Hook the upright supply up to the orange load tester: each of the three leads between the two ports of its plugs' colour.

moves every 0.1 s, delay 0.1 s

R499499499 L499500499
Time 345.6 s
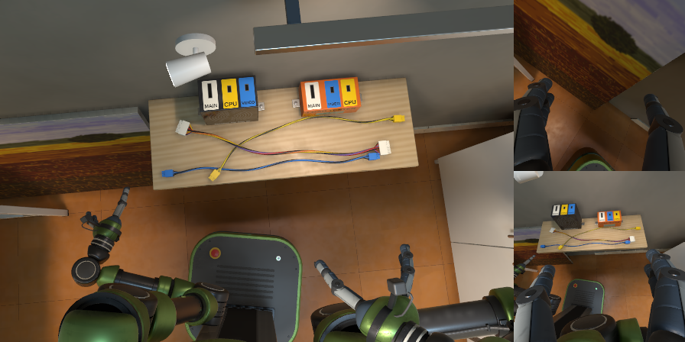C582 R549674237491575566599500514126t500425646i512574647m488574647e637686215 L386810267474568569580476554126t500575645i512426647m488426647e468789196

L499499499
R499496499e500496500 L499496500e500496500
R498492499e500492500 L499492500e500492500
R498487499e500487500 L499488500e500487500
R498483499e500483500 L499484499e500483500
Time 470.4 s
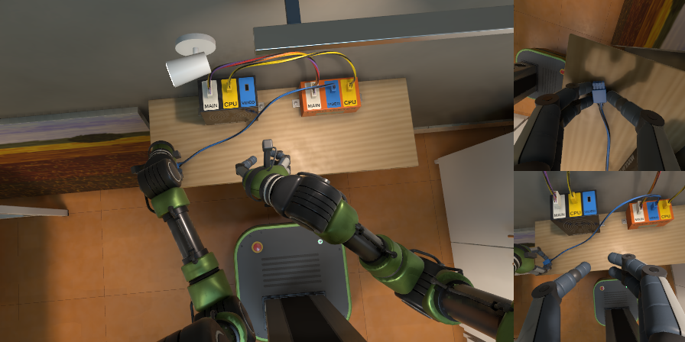C582 R506712287495586550600500509025t500479645i512521647m488521647e590705221 L444773292501600497471503596015t500517645i512483646m488485646e487705201

Lt500476488i500520492m500518492
Li500520492m500519492
L502500498
R500499500 L505491499500500497500
R500500501500500501500 L510481502501500494500
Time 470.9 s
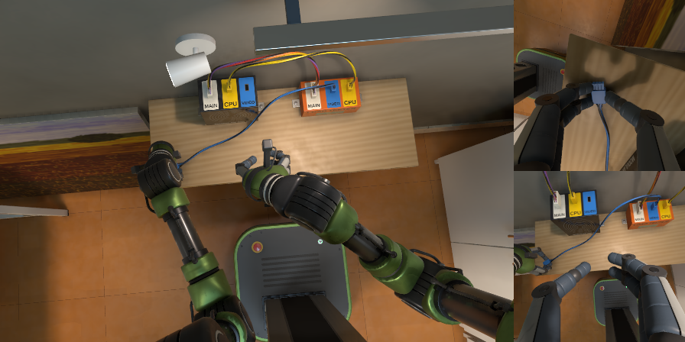C582 R506712287495586550600500509025t500479645i512521647m488521647e590705221 L444773292501600497471504596013t500515644i512484646m488486646e487705201

R500500502499500502500 L518472506502501489500t500480491i500518493m500517493
R500501502499500503500 L526469510503501484500t500485494i500514495m500513495
R500501502499500503500 L532469512503502480500
R500501503500500503500 L535470514504504477500
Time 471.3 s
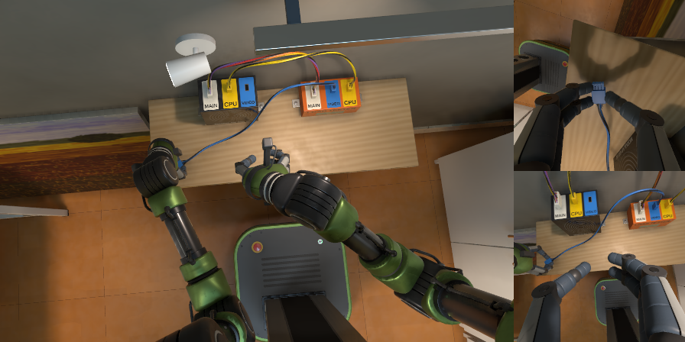C582 R505712288494587549600502509025t500479645i512521647m488521647e590705221 L450766294514599499472505596014t500515644i512483646m488486646e487705202

R500501503500500503500 L537472513504505476500
R500501503500499503500 L537473513505506476500t500482492i500516494m500515494
R500501503500499504500 L538476511505507476500t500480491i500518493m500517493
R500501503499500504500 L538479509506508477500t500477489i500520491m500519491
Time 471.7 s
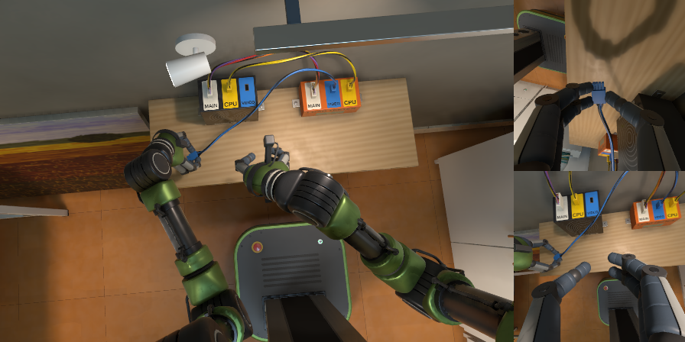C582 R505712289491587549599505509025t500479645i512521647m488521647e590705220 L461758299535594501478507597014t500515644i512483646m488486646e486705204

R500501503499500504500 L537482508506509477500
R501501503499500503500 L536483507507509478500t500480491i500519493m500517493
R500501503500500503500 L535484507507510478500t500485494i500514495m500513495
R500500503500500503500 L534484506508509478500
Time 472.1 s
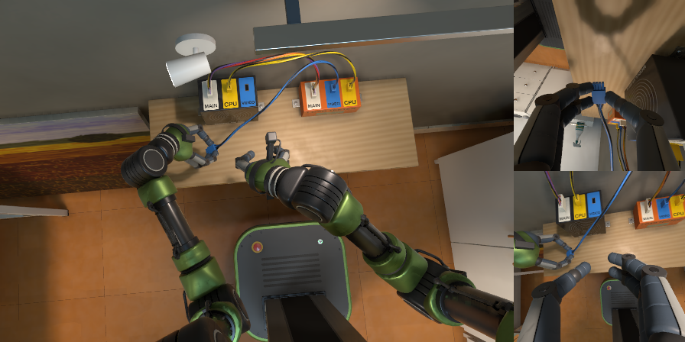C582 R505713291487587548599509509025t500479645i512521647m488521647e591705220 L473751302557582503489505599013t500515644i512484646m488486646e484705207

R500500503500500503500 L533483505508509478500
R500500503500500503500 L531483504509508478500t500482492i500517493m500515493
R500501502499500503500 L529482504509507478500t500485494i500515494m500513495
R500501502499500503500 L526482504510506478500
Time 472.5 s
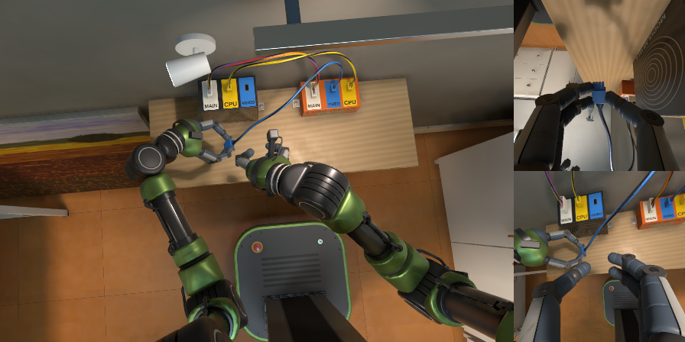C582 R504713292485586548599512509025t500479645i512521647m488521647e592705220 L484746304575566502499498600014t500516644i512484646m488486646e483705209

R500501502 L524481504510505478500
R500501501500500502500 L521481504510504477500
R500500501500500502500 L518480504510503477500
L515481504510502478500
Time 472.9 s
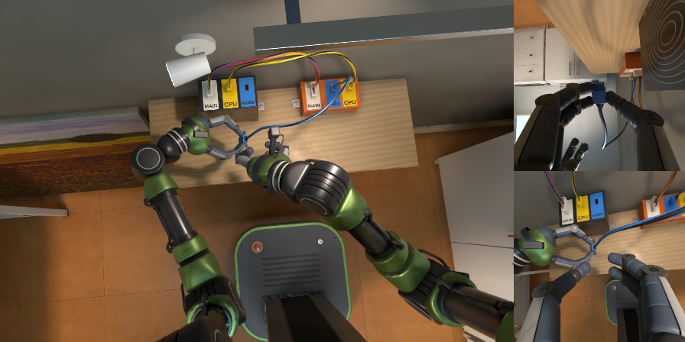C582 R504714293482586547598515509025t500479645i512521647m488521647e592705219 L493739306591542503504485599014t500516644i512484646m488486646e482705211

R501500500 L511482504509500481500
R501500500500500501500 L508485504508499484500
L505490502506499489500
L503494501
